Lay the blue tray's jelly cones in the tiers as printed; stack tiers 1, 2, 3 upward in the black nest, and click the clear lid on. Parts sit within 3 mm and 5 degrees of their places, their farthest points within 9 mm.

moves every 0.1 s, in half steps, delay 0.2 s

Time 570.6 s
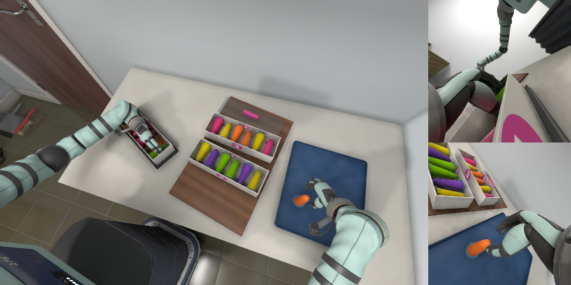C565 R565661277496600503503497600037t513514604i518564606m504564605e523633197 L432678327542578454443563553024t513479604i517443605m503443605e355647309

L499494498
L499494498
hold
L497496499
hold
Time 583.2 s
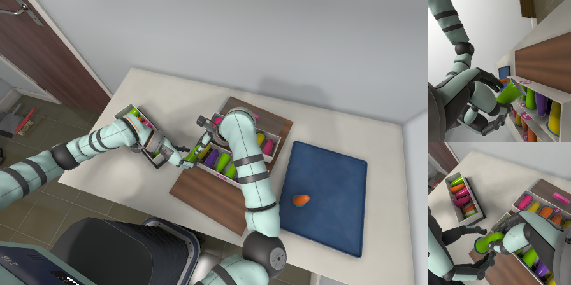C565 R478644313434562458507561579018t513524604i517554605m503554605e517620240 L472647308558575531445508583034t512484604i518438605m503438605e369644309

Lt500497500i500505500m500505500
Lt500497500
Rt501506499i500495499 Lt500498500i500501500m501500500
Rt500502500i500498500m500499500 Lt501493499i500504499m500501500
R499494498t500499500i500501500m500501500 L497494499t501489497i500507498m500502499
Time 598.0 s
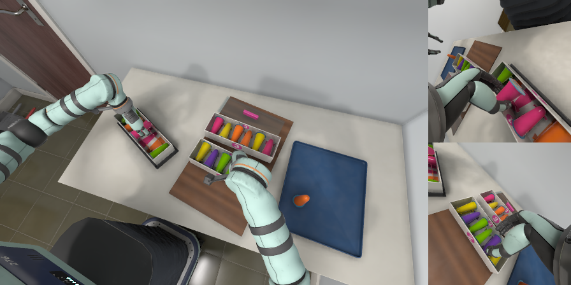C565 R501642298478596486522519596038t513514605i518565606m503565605e527620218 L422658341490597522432478570024t513479604i518443605m503443605e347627322

R435474566483496530500e466486595 L544466465509514470500
R433474567483498530500e460486590 L546468464510514467500
R433474567483498530500e454484587 L544468465510512467500
R435474566485498531500e446482582 L544468465510512467500
R436476563485498531500e441482578 L544468465511514469500e527536475
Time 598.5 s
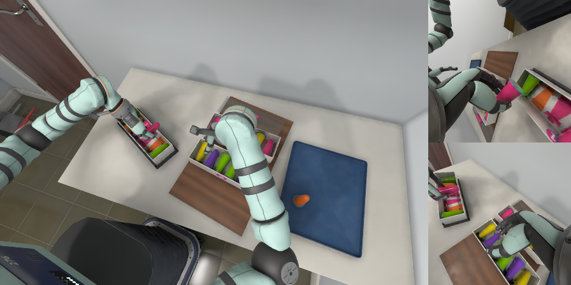C565 R482635316452582469510540591038t513514605i518565606m503565605e517615243 L435648332520593529437490577024t513479604i518443605m503443605e351634319

R441478557486500526500e438482571 L540472467509512473500
R450482549488500522500 L534476471506510477500
R465486534494500516500 L523480480505508482500
R479492519497500509500 L513488487504504488500
R490494506 L506494491501502494500
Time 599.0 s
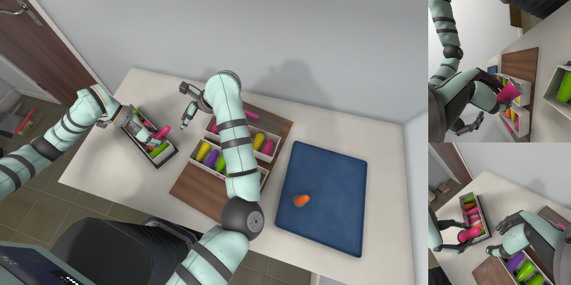C565 R466629332435562457496554584038t513514605i518565606m503565605e503609260 L447641324546582533444498583024t513479604i518443605m503443605e357641314

L502496496
hold
hold
hold
hold
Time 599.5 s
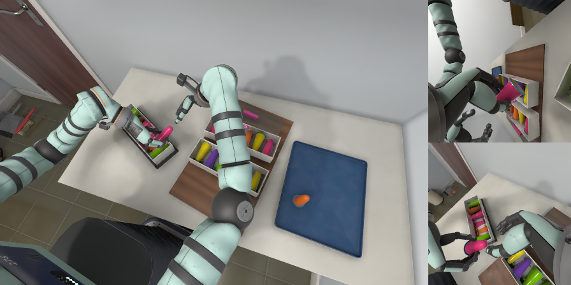C565 R465628334433560456494555583038t513514605i518565606m503565605e501609262 L449640323550580533445500584024t513479604i518443605m503443605e357642313

hold
hold
hold
R500496496 L501496497
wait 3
R496500493501502502500t500505500i500494500m500495500
R491506489
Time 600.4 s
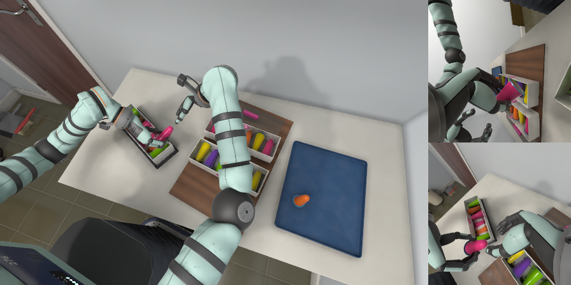C565 R465628334433560456495555583038t513514605i518565606m503565605e501609261 L449640323550580533445500584024t513479604i518443605m503443605e357642313

R482514483502502503500
R473520477500504504500t500505499i500497499m500499500
R468522476t500501500i500499500m500499500
R469522477501502502500
R474518481i500501500
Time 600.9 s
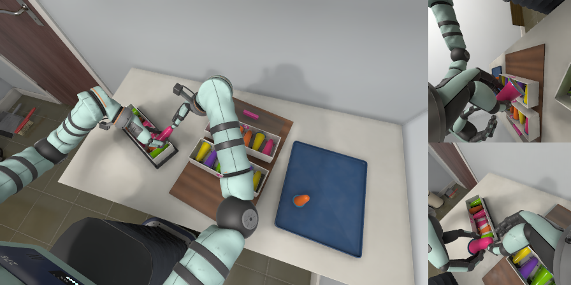C565 R459633329431559459496554584026t513521604i518558605m503560605e504616257 L449640323550580533445500584024t513479604i518443605m503443605e357642313

R480512487
R488506493 L499498498
hold
hold
hold
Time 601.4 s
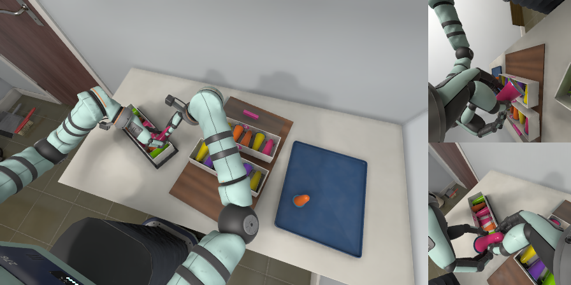C565 R455637327430559459496554584027t513520605i518559605m503559605e504620255 L449640323550580533445500584024t513479604i518443605m503443605e357642313

R498498497t500506500i500495500m500495500
R497498495
Rt500506500i500495500m500495500
Rt500501500i500499500m501500500
Rt500505498i500497499m500499499
Rt501510497i500494498m500497499
Rt501513496i500492497m500496498
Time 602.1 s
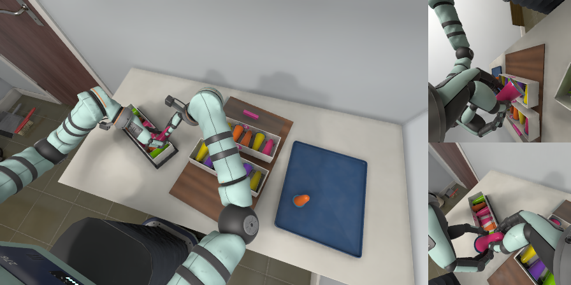C565 R455637327430559459496554584020t513524605i518556605m504556605e504620255 L449640323550580533445500584024t513479604i518443605m503443605e357642313

Rt501511497
Rt500507498i499495499m500497499
hold
hold
R499498498
